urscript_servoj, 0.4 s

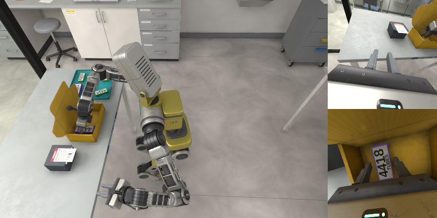R joints 102 13 -88 96 -98 95 92, 461 -2 50, 34 -6 -94, -18 -98 0, 62. L joints -30 48 81 128 107 -83 -19, 305 418 138, 82 -38 -42, -42 -91 -1, 26. Torso joints 268. Base. Camera 53 729 1049, -7 -62 -78, -99 13 -2
servoj([1.7831, 0.2329, -1.5333, 1.6729, -1.7063, 1.6535, 1.6064]) # right
rq_move(111) # right
servoj([-0.5206, 0.8351, 1.4149, 2.2256, 1.8723, -1.4402, -0.3333]) # left
rq_move(196) # left
set_torso([0.268])
set_base([0.000, 0.000, 0.0000])

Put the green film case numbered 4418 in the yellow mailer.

servoj([1.8934, 0.3659, -1.4155, 1.7451, -1.5761, 1.7588, 1.4859]) # right
rq_move(127) # right
servoj([-0.5206, 0.8363, 1.4154, 2.2273, 1.8721, -1.4399, -0.3310]) # left
set_base([0.000, 0.000, 0.0002])
